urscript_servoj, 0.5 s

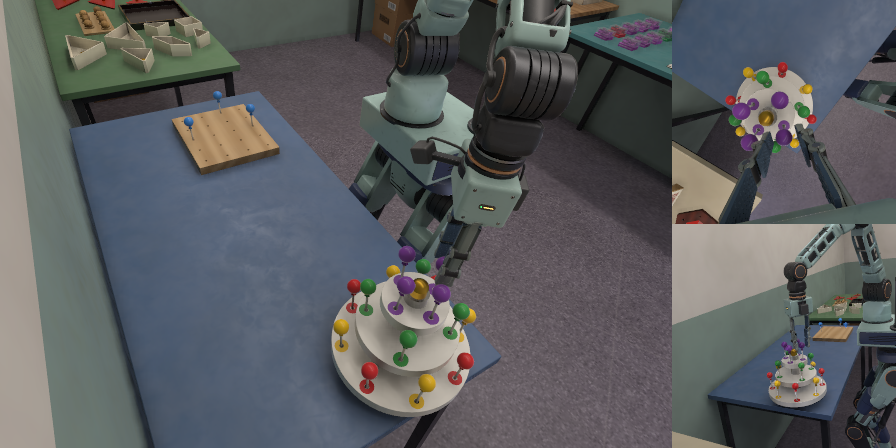R joints -72 22 -15 104 4 55 94, 276 395 244, 3 -3 -100, -64 -77 0, 40. Torso joints 381. Base. Camera 648 637 701, -40 -59 -70, -86 51 7
servoj([-1.2481, 0.3837, -0.2627, 1.8149, 0.0755, 0.9650, 1.6491])
rq_move(181)
set_torso([0.381])
set_base([0.000, 0.000, 0.0000])

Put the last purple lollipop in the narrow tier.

servoj([-1.2725, 0.2944, -0.2545, 1.7118, 0.0541, 1.1516, 1.6945])
rq_move(128)
